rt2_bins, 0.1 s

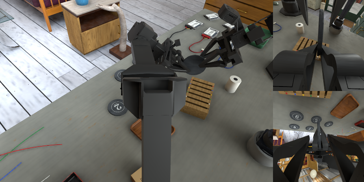R 293 13 195, 56 45 -69, -56 82 8, 40. L 320 39 151, -73 -45 -51, -57 82 9, 4. Camera 102 503 562, 46 -49 -74, -69 -72 5

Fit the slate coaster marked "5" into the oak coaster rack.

0 128 129 128 128 128 128 100 128 128 128 128 128 128 255
